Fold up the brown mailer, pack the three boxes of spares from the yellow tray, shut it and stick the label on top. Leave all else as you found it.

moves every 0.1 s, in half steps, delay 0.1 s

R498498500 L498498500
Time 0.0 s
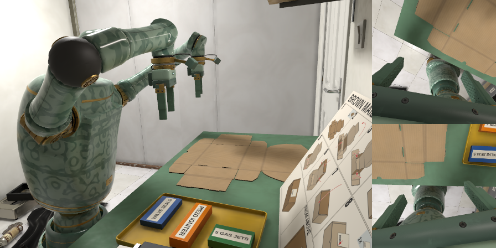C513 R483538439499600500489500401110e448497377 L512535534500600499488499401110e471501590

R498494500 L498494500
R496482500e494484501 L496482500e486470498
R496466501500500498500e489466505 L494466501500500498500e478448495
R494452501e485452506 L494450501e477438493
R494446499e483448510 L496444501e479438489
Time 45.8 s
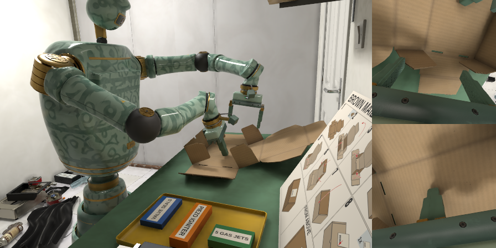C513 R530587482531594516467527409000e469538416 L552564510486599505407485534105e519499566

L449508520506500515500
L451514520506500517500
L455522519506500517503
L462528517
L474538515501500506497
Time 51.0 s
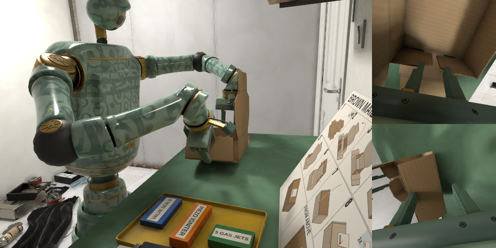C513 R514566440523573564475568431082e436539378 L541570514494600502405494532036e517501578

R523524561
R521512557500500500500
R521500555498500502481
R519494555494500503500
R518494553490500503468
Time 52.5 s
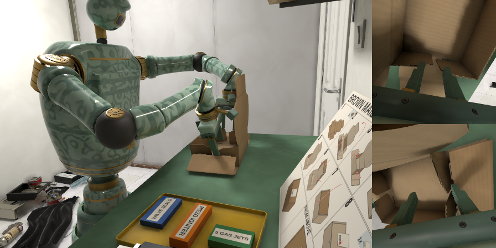C513 R522573463525592530469537413065e460534394 L541570514494600502406493532034e517501578

R502512502480504498500
R500512500480502496497
R500512500480502496500
R500512500480504496500
R500512498481504494500
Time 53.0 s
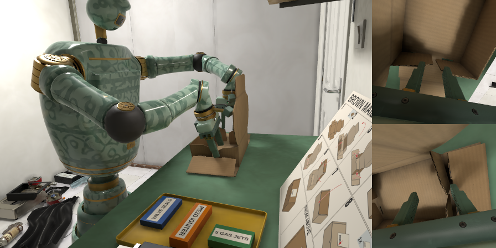C513 R522576463529595512467522408062e464531398 L541570514494600502406493532034e517501578

R500510496483502492491
R501508494483502492500
R499506496483502492497
R499506494483502492500
R499506494483502492491
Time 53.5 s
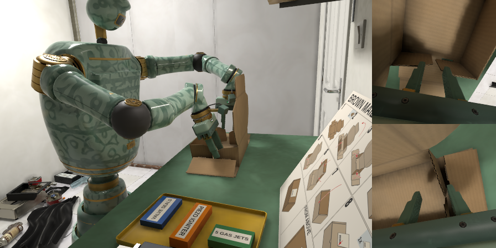C513 R522578462537593496467509406049e466530401 L541570514493600502406493532034e517501578

R499506494481500492500
R499504494481500492500
R497506492485500490500
R498508488487500488488
R498510488491500489500
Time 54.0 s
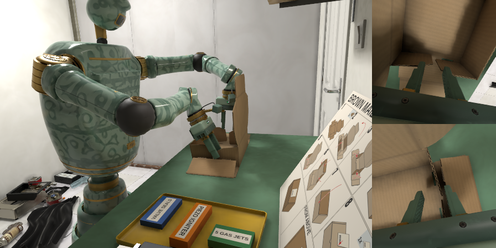C513 R522580460545587481467497406029e468531403 L541570514493600502406493532034e517501578

R497510490495500491492
R497512490
R497510492500500500489
R499512492
R500510496
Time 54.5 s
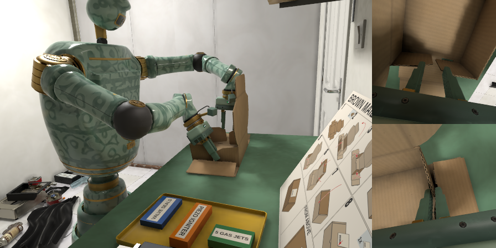C513 R521581457551584479467496406006e466532402 L541570514493600502406493532034e517501578

R500510496
R500508496
hold
hold
R502500502
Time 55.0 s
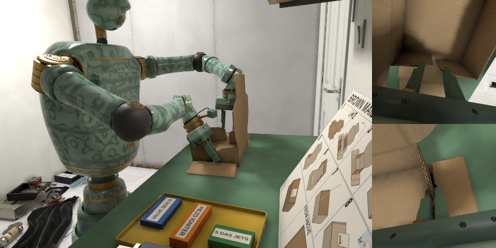C513 R521583457550584479467496406006e466533401 L541570514493600502406493532034e517501578

R503496506498502500516
R503492508
R497486508
R476462511
R458432517502500502500 L500516504500500500495
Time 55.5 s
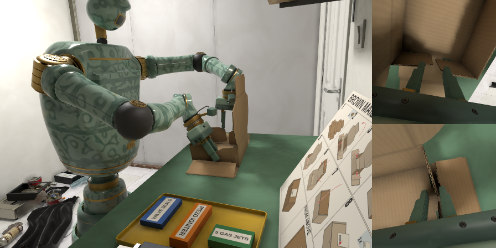C513 R520580459551583478466496406022e467531403 L541570514493600502406493533034e517501578

R455420506509498505500 L503516506499500496500
R461426487519496506496 L503516506497500492500
R474446468527494507500 L503516506498500488500
R486466454533492510497 L503516504498502488500
R495478447535492512500 L503514504497500492500
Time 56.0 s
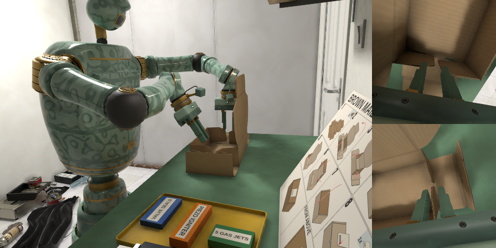C513 R510563456547588493470509405015e460524389 L541570514502600499406502533027e516501582

R499484447535492510497
R499490447533492510500
R499494447533492510500 L500514504502500502500
R499500447533492510500
R500508450533492508496e433522471
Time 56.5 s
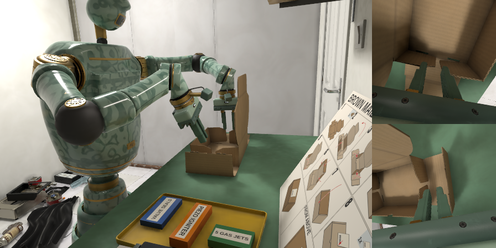C513 R509560442537590525474535410012e440527375 L542570515505600498406505533027e515501583

R500516450533494508500
R500524452533492510495
R502530454533492510500
R503538460533492508500
R505554476530494506500
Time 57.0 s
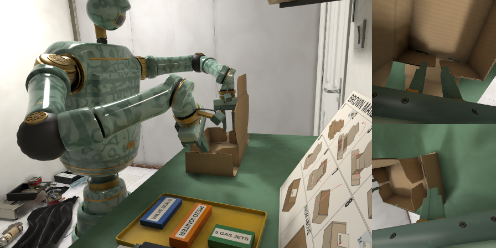C513 R509565429527580554476560423000e428533372 L542570515505600498406505533028e515501583

R509568495524496503500
R509564509514498502500
R508548515506500499500
R505526511502500498500 L500514502
hold
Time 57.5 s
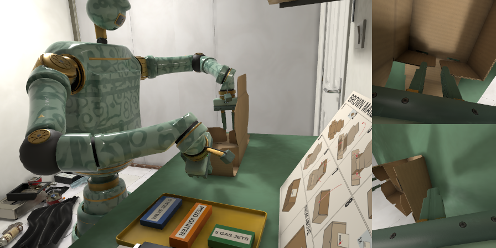C513 R511580429524571567477571433000e428541376 L542570515505600498406505533027e515501582

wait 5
R502500500
hold
R502500502
hold
R501502504
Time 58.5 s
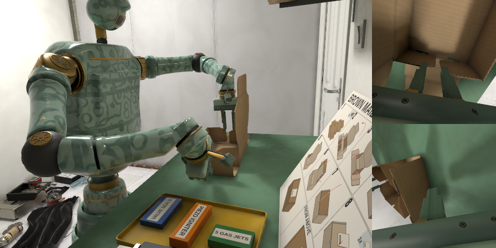C513 R511580430524571567477571433000e428541376 L542570515505600498406505533027e515501582

R505514521494500503500
R511526540489500505500
R513522540489500505500
R508512529490500503500
R508500519492500501500
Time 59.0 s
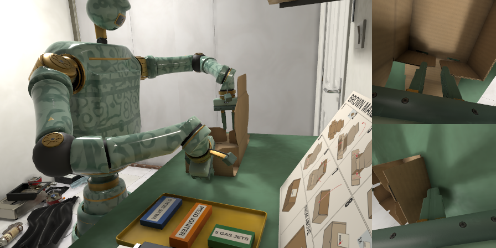C513 R513584437522576562475566429000e433543379 L542570515505600498406505533027e515501582

R506496515496500501500
R504494513496500501500
R503490510496500501500
R503482510494500503500
R504476513491500505500
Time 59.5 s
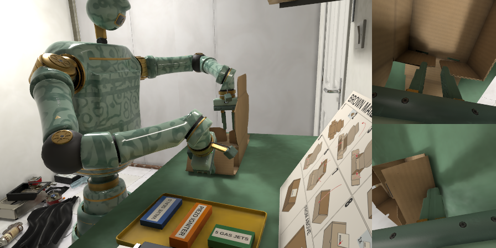C513 R514582439521579558474561425000e436541379 L542570515505600498406505533027e515501582

R506472517489500505500
R507470521489500505500
R509470525487500504500
R511472526483500506500
R511474528483500506500
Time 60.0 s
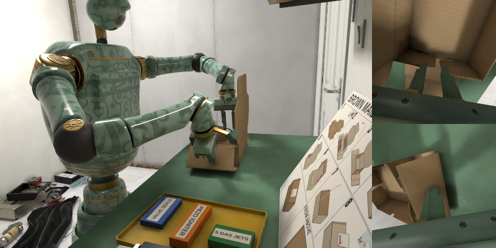C513 R515575444517586548472551419000e445535381 L542570515505600498406505533027e515501582

R511478528483500506500
R506488517
R503494506496500501500
hold
hold
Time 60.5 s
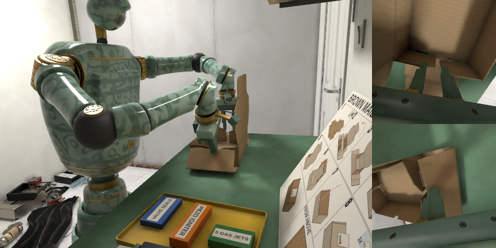C513 R517571448514591539470542414000e451531384 L542570515505600498406505533027e515501582

R497486494488500500510
R492472485473502503522
R491468479468504502500
R491474475468504502518
R489490472468502502500
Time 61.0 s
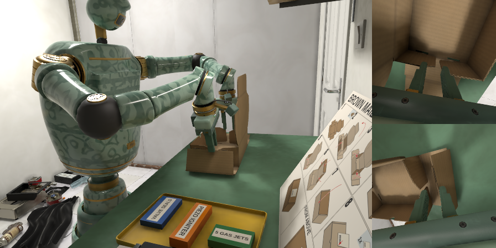C513 R515566445514597522468526409036e455522384 L542570515505600498406505533027e515501582

R489510472469502504497
R495534479477502505500
R497546490485500504500
R499544496492500503500
R500532498496500501500
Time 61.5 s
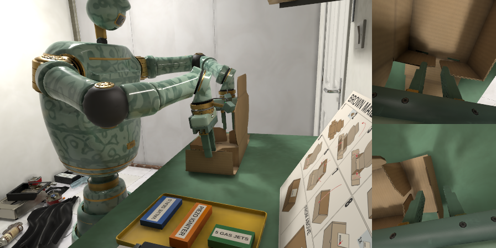C513 R513572440511599501467505406037e458521386 L542570515505600498406505533027e515501582

R500516500
R500506500
hold
hold
R500500500500500500463
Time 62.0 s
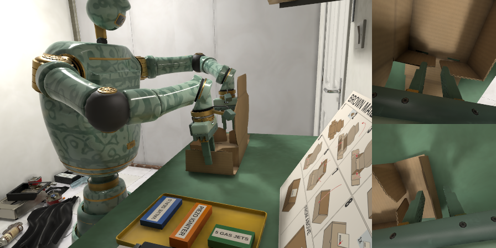C513 R513575439511599500467504406037e457522386 L542570515505600498406505533027e515501582

hold
hold
hold
R502498502498500500500
R503492504496500501500
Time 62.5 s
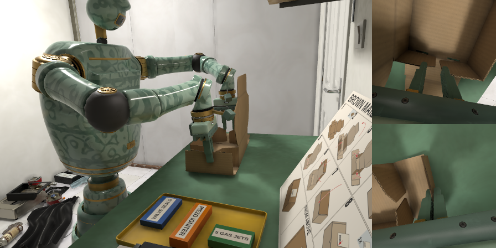C513 R513575439511599500467503406002e458522386 L542570515505600498406505533027e515501582

R503484506494500503500
R504474513490500503500
R506468517485500504500e533470528
R509462523481500506500e539464539
R512460532481500506500e544454550
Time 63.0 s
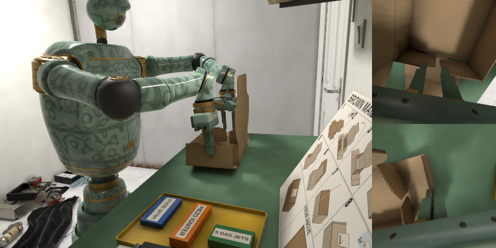C513 R514569442506599486467489406002e465515393 L542570515505600498406505533027e515501582

R515462538483500506500
R515466540485500504500
R513472540487500504500
R513478538487500504500
R512484534490500503500
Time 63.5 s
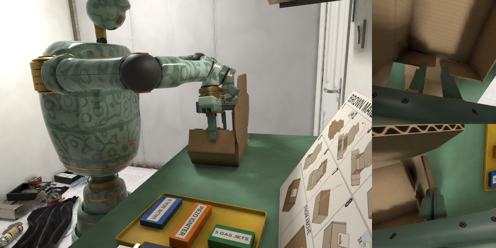C513 R517561451500596471468473409002e475503408 L542570515505600498406505533027e515501582

R512488530494500501538
R511500526508500497500
R507512521523500495540
R505520511529500494534
R503520504531500492540e476556453
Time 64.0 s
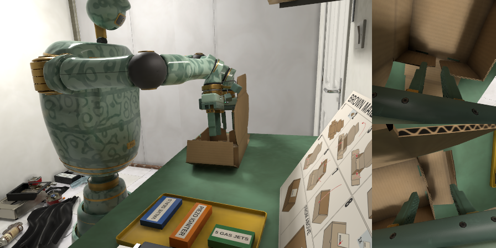C513 R519561457502598481468482407075e475506409 L542570515505600498406505533027e515501582

R502520498535500492535
R499522492537500493500
R495524479537500491500
R490526468537500491500
R490528468537500493500
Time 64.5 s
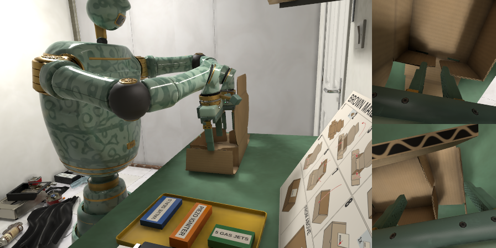C513 R518567453509599514468516407110e464522393 L542570515505600498406505533027e515501582

R491528475537498493500
R494536483537498493500
R497546492537498493500
R502550502529498494500
hold
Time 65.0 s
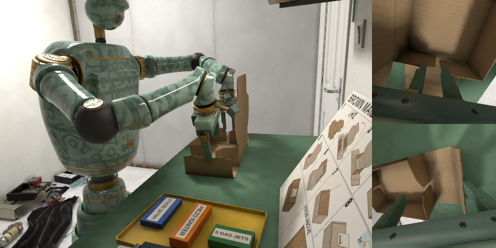C513 R516572448513591539470541414110e451532384 L542570515505600498406505533027e515501582

hold
hold
hold
hold
R500516500508500497500
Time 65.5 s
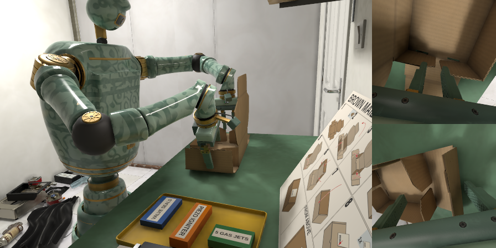C513 R517572449515589543471545416110e450534384 L542570515505600498406505533027e515501583

R498532500515500496500
R500534504513500496500
R505522511508500497500
R506512517506500499500
R506504515
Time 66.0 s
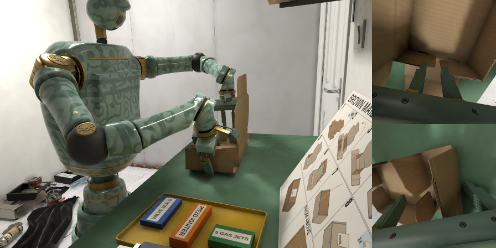C513 R517578451518584551472554421110e446540385 L542570515505600498406505533027e515501582

R505498511
R505492509
R503486510
R504480513
R506472515502500498500
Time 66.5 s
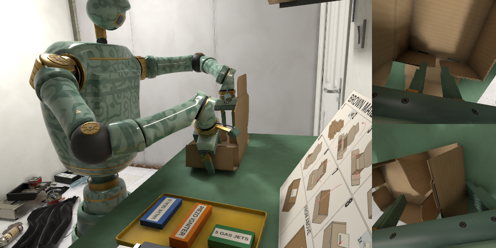C513 R518576453518584551472554421110e448539386 L542570515505600498406505533027e515501582

R506466517504500499500
R508464519508500497500e507500505
R508466519511500495500
R504478513508500497500
R503492506
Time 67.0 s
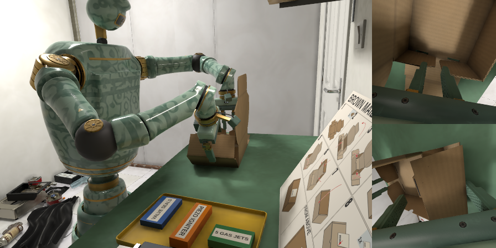C513 R519568457520580556474560424110e449538387 L542570515505600498406505533027e515501582

hold
hold
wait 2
R505490511504500499500
R509482521508500497500
R510482530
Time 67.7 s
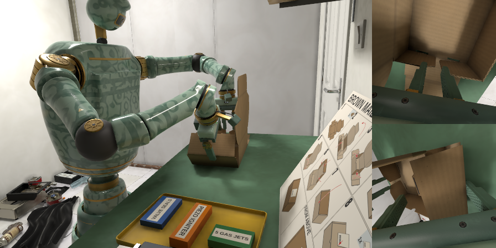C513 R520566459521579558474562426110e450539387 L542570515505600498406505533028e515501582

R510490530504500499489
R509502523
R506516517498500502478
R503526506484502502500
R500530500474506501486
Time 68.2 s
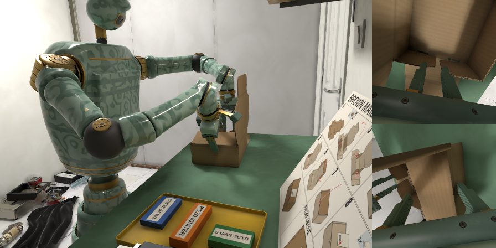C513 R522567464521579558474562426077e454538391 L542570515505600498406505533028e515501582

R500528500468508500500
R503522504470506500500
R503518504474506499500
R504516502478506497503
R502514502478504497500
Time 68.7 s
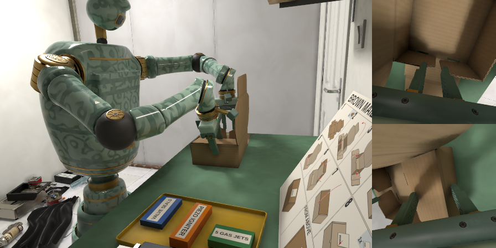C513 R522572465524591534470541414063e460534395 L542570515505600498406505533027e515501582

R501514504478502497500
R502514502480502498500
R502514500480504496496
R502514500481504494500
R500512500481502494497
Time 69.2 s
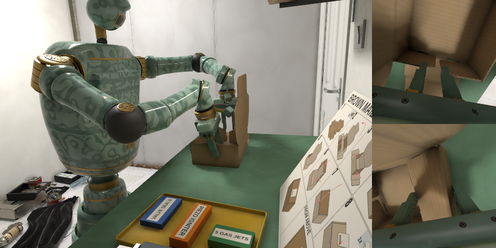C513 R522576465528595515468525408063e464532399 L542570515505600498406505533027e515501582

R500512498483502494500
R500510498483502492493
R500506496483502492500
R500506498483502492496
R499506496483502492500
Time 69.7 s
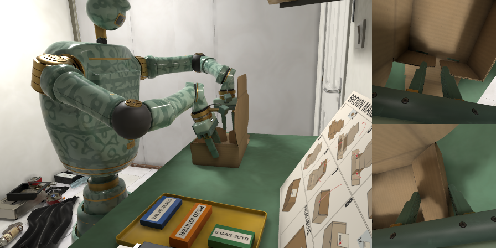C513 R522578464535594499467511406051e467531402 L542570515505600498406505533028e515501582

R499506496483502492490
R499506494481500492500
R499506496483500492496
R499506492485500490497
R497510490487500488490
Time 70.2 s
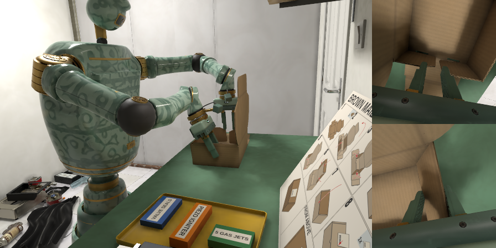C513 R521579463543589484467499406038e469530405 L542570515505600498406505533027e515501582

R498512486491500489500
R498512488495500491486
R498514486
R497516490496500500490
R499516490496500501490
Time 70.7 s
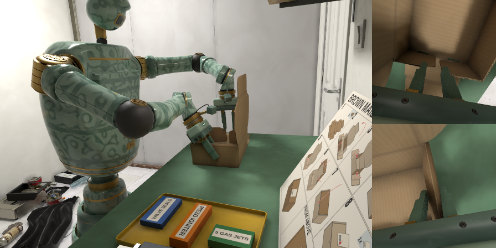C513 R521581460551584480467497406020e467532403 L542570515505600498406506533027e515501582

R499516494498502502491
R500518496
hold
R502514498498500504495
R502512498 L500514502
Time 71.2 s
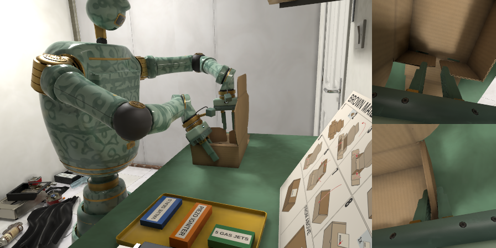C513 R520582459552583480467498406011e466533402 L542570515505600498406506533027e515501582

R502512498496502503500
hold
hold
R502510500
hold
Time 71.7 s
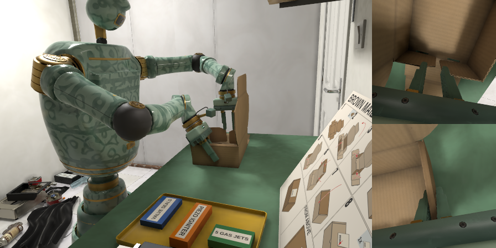C513 R520582459551583480467497406010e466533402 L542570515505600498406506533027e515501582

hold
hold
hold
hold
R502514500 L500512502
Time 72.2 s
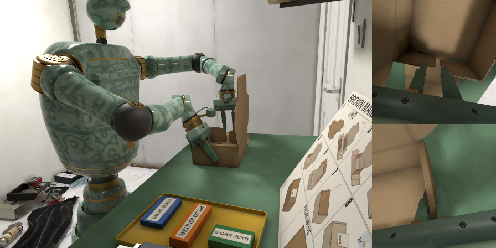C513 R520582459551583480467497406010e466533402 L542570515505600498406506533027e515501582

R502518500 L500510502
R502520500
R502520500
hold
hold
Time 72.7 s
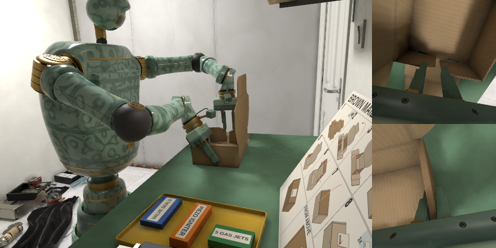C513 R520583459551584480467497406010e466533402 L542570515505600498406506533028e515501582

R502518500
R502520500
hold
R504522500
R504524500
hold
R504524499
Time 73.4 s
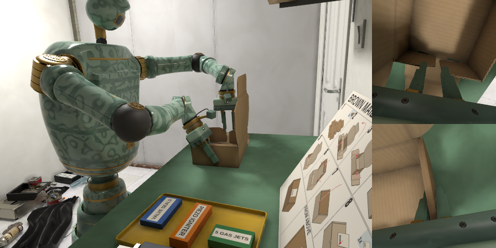C513 R520583459551584480467497406010e466533402 L542570515505600498406506533028e515501582

hold
hold
R506524499
R506526499
hold
